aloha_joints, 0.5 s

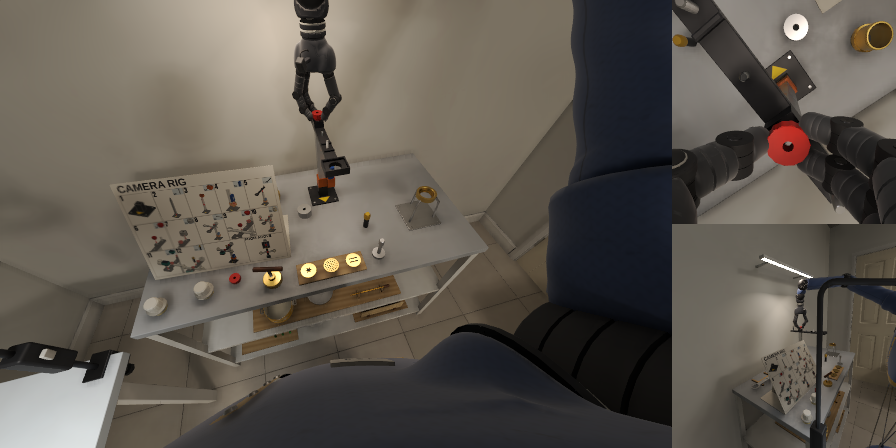R joints 124 25 -113 94 -81 29 103, 801 -117 342, 0 0 -100, 61 79 0, 19, tips 0 -21 176, 15 21 178, -15 21 178. Torso joints 630. Base. Camera 131 -22 659, 61 -13 -78, -22 -98 0
[2.161, 0.441, -1.976, 1.638, -1.408, 0.510, 1.790, 0.13, 0.000, -0.021, 0.176, 0.015, 0.021, 0.178, -0.015, 0.021, 0.178, 0.630, 0.000, 0.000, 0.000]

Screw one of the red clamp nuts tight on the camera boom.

[2.165, 0.434, -1.982, 1.644, -1.399, 0.515, 2.638, 0.03, 0.000, 0.005, 0.165, 0.015, 0.000, 0.170, -0.015, 0.001, 0.170, 0.630, 0.000, 0.000, 0.000]
